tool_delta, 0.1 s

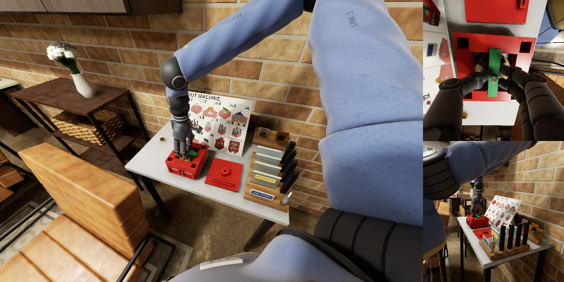R -119 502 456, 0 100 -4, -33 -4 -94, 16, tips 0 -20 176, 15 19 178, -15 19 178. Base. Head -19 43. Camera 575, 0 69 72, 100 0 0

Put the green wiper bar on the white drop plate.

R500500501500500500487t500503499i500496499m500496499 B500500500
